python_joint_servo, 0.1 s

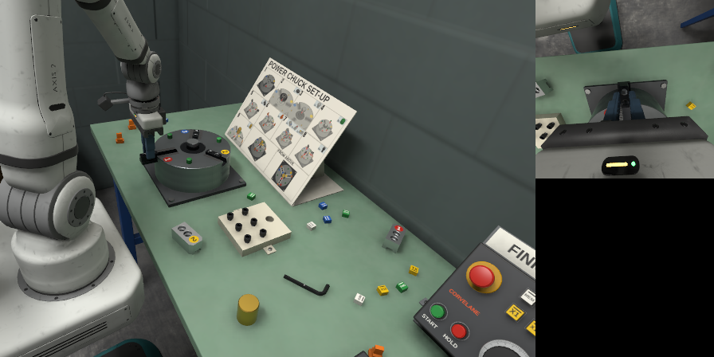R joints -41 6 136 0 38 -135, 314 219 966, 0 0 -100, 8 100 0, 16. Torso joints 493. Base. Camera 29 -556 1474, 55 60 -58, 79 -61 12
arm.servo_j([-0.709, 0.098, 2.382, 0.002, 0.656, -2.356])
arm.gripper.move(0.016)
torso.move(0.493)
base.move(0.000, 0.000, 0.000)

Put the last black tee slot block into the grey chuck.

arm.servo_j([-0.688, 0.116, 2.360, 0.001, 0.663, -2.377])
arm.gripper.move(0.000)
